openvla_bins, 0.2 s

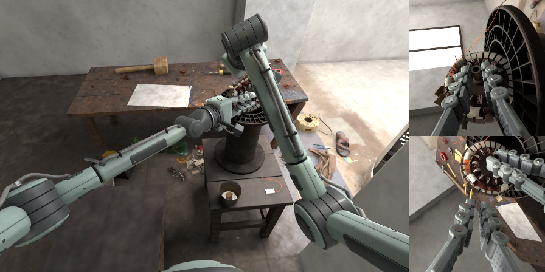R 108 -180 607, 17 -6 98, -76 62 17, 8. L 141 -113 690, 74 -37 56, -1 83 56, 15. Camera 1091, 0 -70 -71

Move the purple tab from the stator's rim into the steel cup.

111 121 139 115 151 132 20 128 128 128 128 128 128 0
